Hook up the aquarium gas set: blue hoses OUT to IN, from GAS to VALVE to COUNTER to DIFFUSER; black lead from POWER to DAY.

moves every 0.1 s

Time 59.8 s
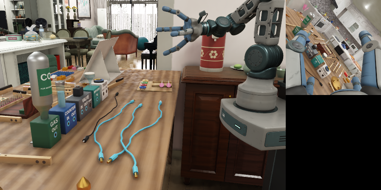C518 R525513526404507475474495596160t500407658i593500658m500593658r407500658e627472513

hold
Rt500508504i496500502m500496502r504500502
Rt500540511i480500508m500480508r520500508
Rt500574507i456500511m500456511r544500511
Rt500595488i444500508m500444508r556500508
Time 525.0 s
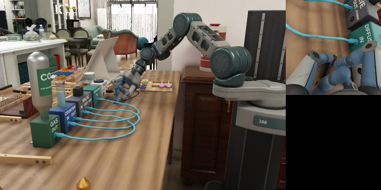C518 R471591531446571455436500577007t500487658i521500625m500513657r524500598e548506528

R506501500500496500500
R512501500500492500500
R519500500500488500500
R525500500500485499500
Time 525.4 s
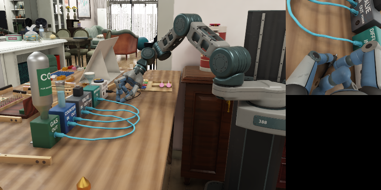C518 R476591531451571450428499570007t500487658i521500625m500513656r524500598e549507531

R528500499500483499500
R529500496499481500500
R529500492499481500500
R528500488500481499500
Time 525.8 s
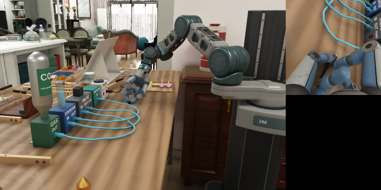C518 R488591529465571439413500549007t500487658i521500625m500513656r524500598e551508537

R528500483500482499500
R527500479500482500500
R527500477500482500500
R526500476500482500500
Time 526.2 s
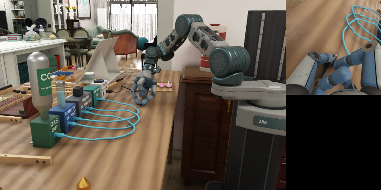C518 R500591521482571432403499525007t500487658i521500625m500513656r524500598e551507534

R525500475500484499500
R524500473500486499500e500498479
R522500471500488499500e501496476
R520500469500489500500
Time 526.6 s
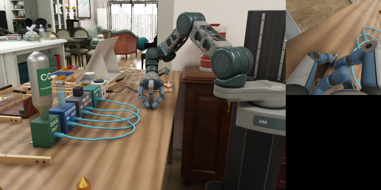C518 R511591510497571430400500504007t500487658i521500625m500513656r524500598e552505526

R519500469500490500500
R518500469500491499500
R517500470500493499500
R516500471500494499500
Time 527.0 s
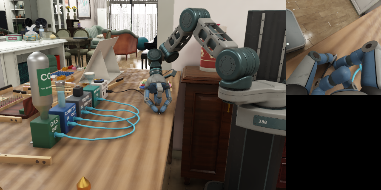C518 R519591497506571430400500492007t500487658i521500625m500513656r524500598e554501515

R514500473500495500500
R511500474
R510500476
R509500476
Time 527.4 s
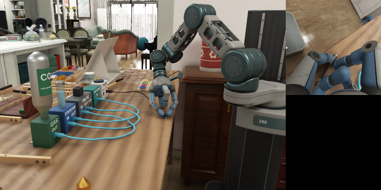C518 R524591486508571430401500488007t500487658i521500625m500513656r524500598e557498506

R507500479
R506500483
R505500488
R503500493
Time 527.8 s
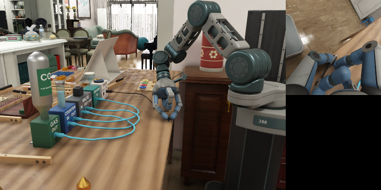C518 R527591479508571430401500488007t500487658i521500625m500513656r524500598e559496500

hold
R500500499
hold
hold
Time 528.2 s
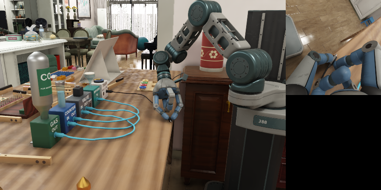C518 R527591478509571430401500488007t500487658i521500625m500513656r524500598e559495499

Rt500492500m500506500
Rt500491499
Rt500490500m500506500
Rt500499500m500504501
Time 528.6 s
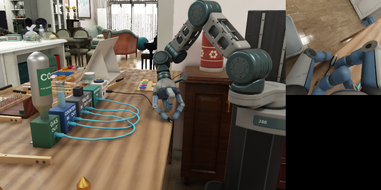C518 R527591478509571430401500488021t500478657i521500625m500518656r524500598e559495499

Rt500503500m500501501
Rt500505500
Rm500499501
hold
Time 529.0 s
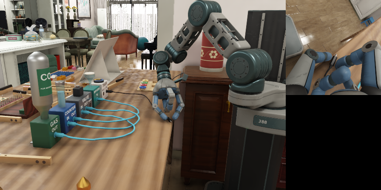C518 R527591478509571430401500488018t500482657i521500625m500519657r524500598e559495499

hold
R500500500500499501500m500499500
R501501501499497503500
R502501501499495507500
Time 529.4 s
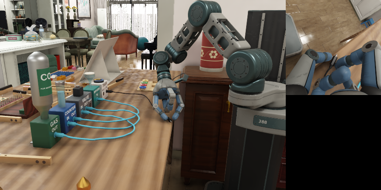C518 R527591478508571430401497485017t500482657i521500625m500518657r524500598e559496500

R503501502498494511500
R504501502498494514500
R504502502497495515500
R504503501497497516500
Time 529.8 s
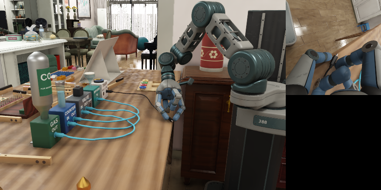C518 R528592479500569428405476478017t500482657i521500625m500518657r524500598e563496500

R504502501497499515500
R502501501498500510500
R501501500499500506500
hold
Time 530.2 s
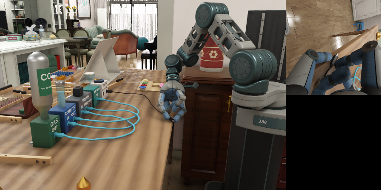C518 R529593479491567426410463478017t500482657i521500625m500518657r524500598e567497502

hold
hold
hold
R500500501499499500500
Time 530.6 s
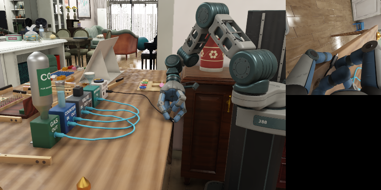C518 R529593479491567426410463478017t500482657i521500625m500518657r524500598e567497502

R500500502499497500500
R500500502499497500500
R500500502500497500500
R500500501500498500500
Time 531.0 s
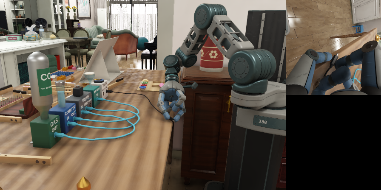C518 R529593480494566425411463474017t500482657i521500625m500518657r524500598e565498503

hold
R500500500
hold
hold
Rt500506500m500494500
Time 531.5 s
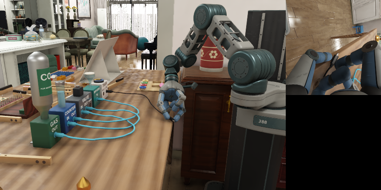C518 R529593480494566425411463474017t500482657i521500625m500518657r524500598e565498504

hold
Rm500494500
Rt500506499m500493499
Rt500509498m500492498
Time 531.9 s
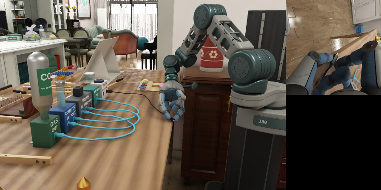C518 R529593480494566425411463474010t500486659i521500625m500515659r524500598e565498504

Rt500511497m500490497
Rt500512495m500487494
Rt500511493
Rt500509493
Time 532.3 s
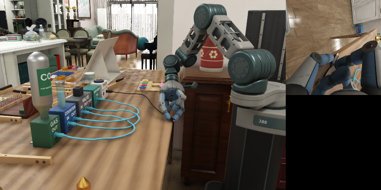C518 R529592480494566425411463474008t500488659i521500625m500516660r524500598e565498504

Rt500506494
hold
hold
R499499500
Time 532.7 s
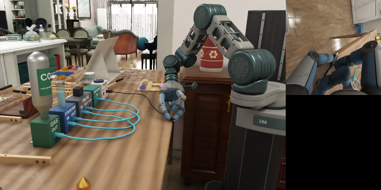C518 R529593480494566425411463474009t500487657i521500625m500515660r524500598e565498504

R499497501500500499500
R496493503501502496500
R492489505501504493500
R487487506502506490500
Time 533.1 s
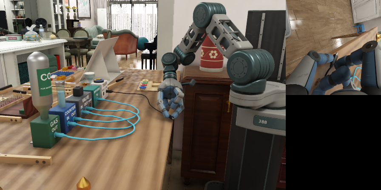C518 R527590481496567426408468476009t500487657i521500625m500515660r524500598e564497503

R485488508502507488500
R488490507502505490500
R492494505501504493500
hold
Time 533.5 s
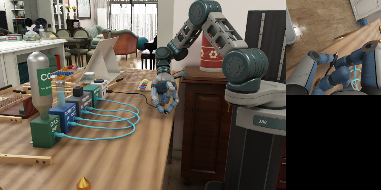C518 R522586484500569428403482483009t500487657i521500625m500515660r524500598e560495504

R499499500
hold
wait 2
R499500501500501500500
R498499502500502499500
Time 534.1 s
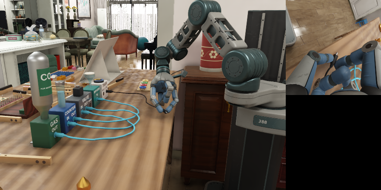C518 R522586484499569428403483484009t500487657i521500625m500515660r524500598e560495505

R497498504500505499500
R495497507500509498500
R492495510499514497500
R490494512499516496500
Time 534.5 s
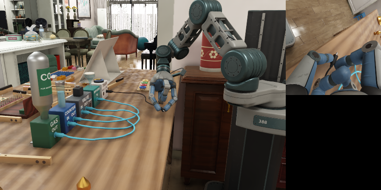C518 R520584487492569428401486497009t500487657i521500625m500515660r524500598e561494506

R489494513499518496500
R489494513500518496500
R489494513500518496500
R489494514499519495500
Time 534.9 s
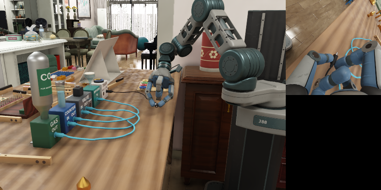C518 R514582492478570432403492522009t500487657i521500625m500515660r524500598e564491507

R489494514499519495500
R488494513499519496500
R487494511500518497500
R487495509500518498500
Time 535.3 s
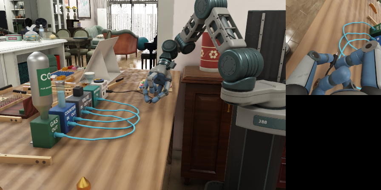C518 R509579498465571438412498548009t500487657i521500625m500515660r524500598e566488506

R485497506500519498500
R484498504500519499500
R483499502500519500500
R482499502500519500500
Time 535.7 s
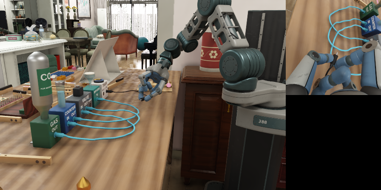C518 R502579500451571450429500570009t500487657i521500625m500515660r524500598e568486501

R482499501500519500500
R482499500501519500500
R482499500501519500500
R482500500501519500500
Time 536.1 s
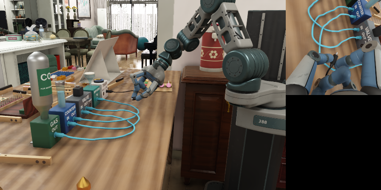C518 R494578501439572465450500587009t500487657i521500625m500515660r524500598e569483493

R481500500500519500500
R480501499500519499500
R478502498501519499500
R477504496501519499500
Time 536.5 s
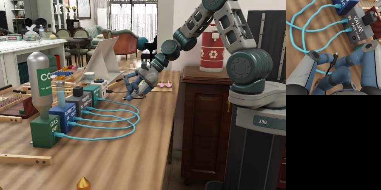C518 R485579501433572483476501597009t500487657i521500625m500515660r524500598e568482485

R476505495501520499500
R475506494500520499500
R474506494501519499500
R473507494501518499500
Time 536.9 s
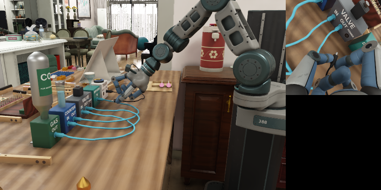C518 R475581500432573502504501600009t500487657i521500625m500515660r524500598e564483476

R473506494501517499500
R474506494500516499500
R475506495500513499500
R477507496501510499500
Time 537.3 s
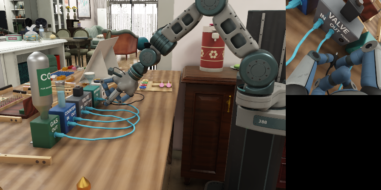C518 R464584498435574516525501597009t500487657i521500625m500515660r524500598e556487469

R480506498501508500500
R485505498500505500500
R491503499500503500500
R495501500
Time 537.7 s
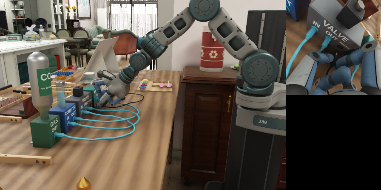C518 R457586497437574522533501594009t500487657i521500625m500515660r524500598e551491467

R498500500
R499500500501500500500
hold
hold
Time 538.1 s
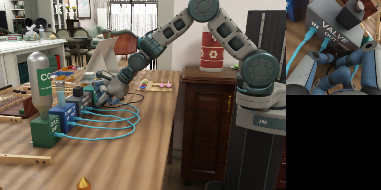C518 R456586497437574523534500594009t500487657i521500625m500515660r524500598e550491466

hold
hold
R498500501
R496500501
R495500501
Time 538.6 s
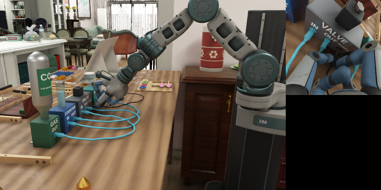C518 R456586497437574523534500594009t500487657i521500625m500515660r524500598e550491467

R496499501
R497499501
hold
hold
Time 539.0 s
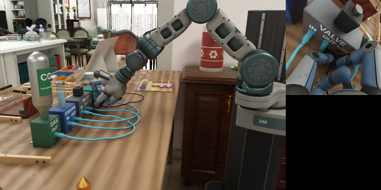C518 R454586498437574523534500594009t500487657i521500625m500515660r524500598e549492467

hold
R499500500
R498500500
R497500501
R497500501
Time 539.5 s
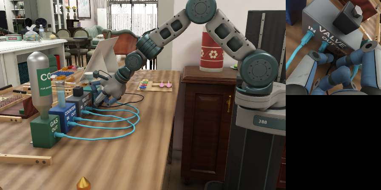C518 R453586498437574523534500594009t500487657i521500625m500515660r524500598e549492467

R496500501
R496500501
R496500501
hold
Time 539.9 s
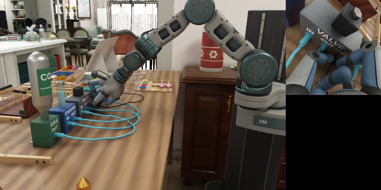C518 R452586498437574523534500594008t500488656i521500625m500515660r524500598e547493468

hold
hold
R498499501
hold
R498499501
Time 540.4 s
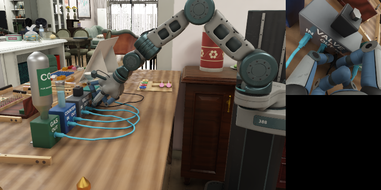C518 R452586498437574523534500594008t500488656i521500625m500515660r524500598e547493468

hold
hold
R498500500t500494500m500506500
Rt500491500
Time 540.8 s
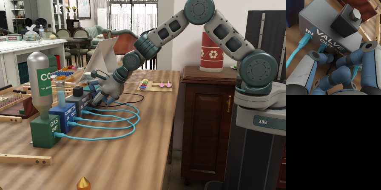C518 R451586498437574523534500594010t500487656i521500625m500516660r524500598e547493468

Rt500490499m500506500
Rt500496500m500504500
Rt500501501m500502499
R500500500t500505502m500500499
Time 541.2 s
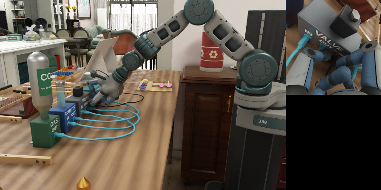C518 R451586498437574523534500594024t500479656i521500625m500522659r524500598e547493468

Rt500504501
Rm500500499
Rt500500501
Rt500499500
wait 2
R501500500500499500500
